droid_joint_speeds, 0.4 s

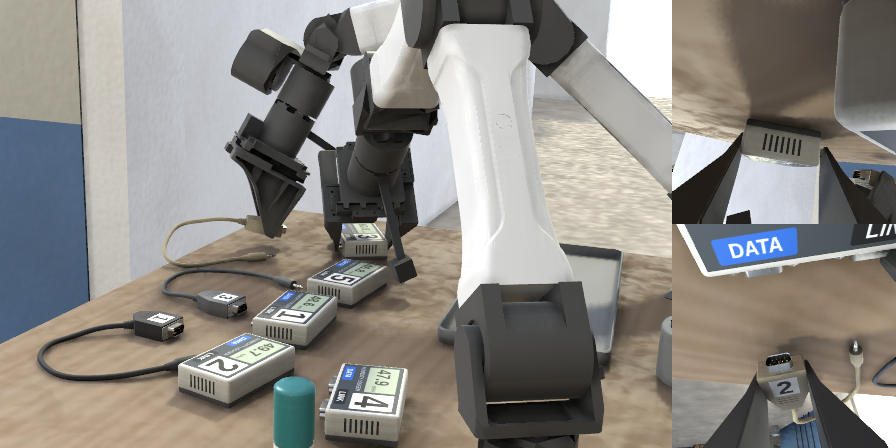R joints 20 49 58 47 77 -23, 561 -95 828, 33 36 -88, -72 69 1, 32. L joints 48 38 90 4 90 0, 439 -122 820, 50 -56 -66, 74 67 0, 61. Camera -116 806 1127, 52 -81 -25, -84 -55 3

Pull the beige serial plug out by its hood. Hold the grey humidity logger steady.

[0.01, 0.11, -0.13, 0.24, 0.06, 0.00, 0.63, 0.01, -0.02, 0.04, -0.04, 0.03, 0.04, 0.25]
